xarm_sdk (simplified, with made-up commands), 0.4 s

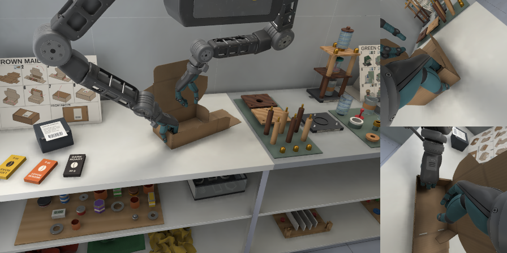R 150 16 151, -8 -33 -94, 32 89 -34, 26, tips 15 26 124, 21 68 125, 4 67 125, -12 68 122. L 94 132 29, 12 2 -99, -19 98 0, 4, tips 16 -35 124, 24 -54 125, 4 -54 125, -13 -53 122. Base. Camera -872 456 762, 77 -33 -55, -37 -93 5
right.set_servo_cartesian([150.5, 15.7, 151.3, -160.2, 1.7, 160.9])
right.set_gripper_position(231)
right.move_thumb(15.1, 26.3, 124.5)
right.move_index(20.8, 67.5, 124.9)
right.move_middle(3.9, 67.3, 125.0)
right.move_ring(-12.4, 68.0, 121.6)
left.set_servo_cartesian([94.5, 132.0, 29.2, -180.0, 7.2, -169.1])
left.set_gripper_position(33)
left.move_thumb(16.4, -35.4, 124.5)
left.move_index(24.2, -54.2, 125.0)
left.move_middle(3.8, -54.1, 124.6)
left.move_ring(-12.7, -53.5, 121.9)
base.move(0.0, 0.0, 0.0)

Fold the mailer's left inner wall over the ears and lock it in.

right.set_servo_cartesian([150.5, 15.8, 151.3, -160.2, 1.7, 160.9])
right.set_gripper_position(230)
right.move_thumb(14.9, 26.1, 124.4)
right.move_index(20.8, 67.6, 124.9)
right.move_middle(3.9, 67.7, 125.0)
right.move_ring(-12.4, 67.7, 121.6)
left.set_servo_cartesian([94.8, 130.6, 28.2, -180.0, 7.1, -169.1])
left.set_gripper_position(0)
left.move_thumb(16.4, -65.4, 110.5)
left.move_index(19.2, -38.2, 117.0)
left.move_middle(4.8, -49.1, 121.6)
left.move_ring(-12.1, -49.4, 120.3)
base.move(0.0, -0.2, 0.0)
